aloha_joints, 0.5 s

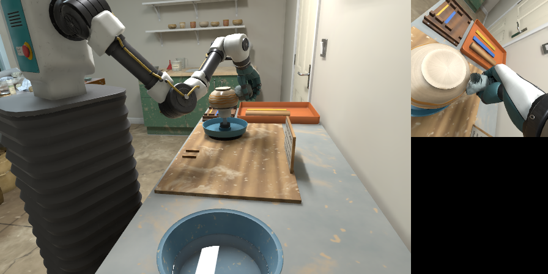R joints 27 26 99 25 -93 -15, 521 -388 173, -7 -21 -97, 96 25 -13, 0, tips 15 47 121, 22 59 125, 4 55 125, -13 51 122, -28 54 109. Torso joints 449. Base. Camera -406 -890 412, 73 58 -36, 60 -80 -5
[0.464, 0.461, 1.721, 0.438, -1.623, -0.270, 0.00, 0.015, 0.047, 0.121, 0.022, 0.059, 0.125, 0.004, 0.055, 0.125, -0.013, 0.051, 0.122, -0.028, 0.054, 0.109, 0.449, 0.000, 0.000, 0.000]

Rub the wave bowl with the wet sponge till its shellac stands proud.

[0.460, 0.464, 1.727, 0.441, -1.624, -0.268, 0.00, 0.019, 0.065, 0.111, 0.020, 0.043, 0.119, 0.004, 0.048, 0.121, -0.013, 0.051, 0.122, -0.028, 0.054, 0.109, 0.449, 0.000, 0.000, 0.000]
